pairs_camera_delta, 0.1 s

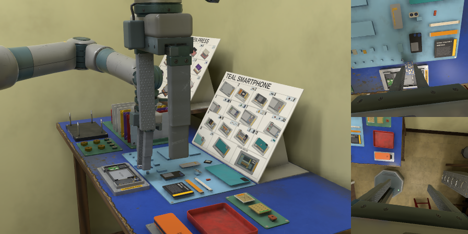R -20 24 572, 1 97 25, 35 23 -91, 128. L -95 140 1199, -6 97 22, 45 23 -86, 30. Base. Camera 1285, -2 -97 -25

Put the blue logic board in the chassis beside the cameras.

R: position x=+0 y=+0 z=+0 | L: position x=-40 y=+13 z=-35 rotation rx=+0.9 ry=+2.4 rz=-2.4 grip=-2 | base forward=+0 left=+0 turn_left=+0.0
